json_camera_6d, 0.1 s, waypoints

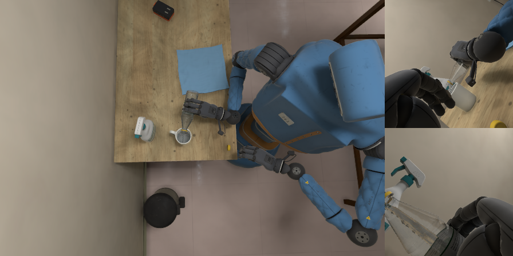R -18 -91 1115, -86 -16 48, -44 -23 -87, 47, tips 17 13 124, 26 76 125, 6 77 125, -15 77 121. L 257 127 1075, -59 10 80, 69 58 43, 49, tips 17 -14 124, 27 -80 125, 6 -80 125, -16 -80 121. Camera 1206, 1 -15 -99
{"right": {"position": [-0.018, -0.091, 1.115], "rotation": [-0.251, 0.960, -0.127, -0.444, -0.231, -0.866], "gripper": 0.047, "thumb": [0.017, 0.013, 0.124], "index": [0.026, 0.076, 0.125], "middle": [0.006, 0.077, 0.125], "ring": [-0.015, 0.077, 0.121]}, "left": {"position": [0.257, 0.127, 1.075], "rotation": [0.426, -0.805, 0.413, 0.689, 0.584, 0.429], "gripper": 0.049, "thumb": [0.017, -0.014, 0.124], "index": [0.027, -0.080, 0.125], "middle": [0.006, -0.080, 0.125], "ring": [-0.016, -0.080, 0.121]}}

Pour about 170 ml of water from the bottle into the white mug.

{"right": {"position": [-0.018, -0.091, 1.114], "rotation": [-0.251, 0.959, -0.129, -0.444, -0.233, -0.865], "gripper": 0.033, "thumb": [0.019, 0.040, 0.119], "index": [0.025, 0.063, 0.123], "middle": [0.006, 0.070, 0.123], "ring": [-0.015, 0.075, 0.120]}, "left": {"position": [0.257, 0.127, 1.075], "rotation": [0.419, -0.812, 0.407, 0.699, 0.574, 0.426], "gripper": 0.050, "thumb": [0.017, -0.014, 0.124], "index": [0.027, -0.080, 0.125], "middle": [0.006, -0.080, 0.125], "ring": [-0.016, -0.080, 0.121]}}
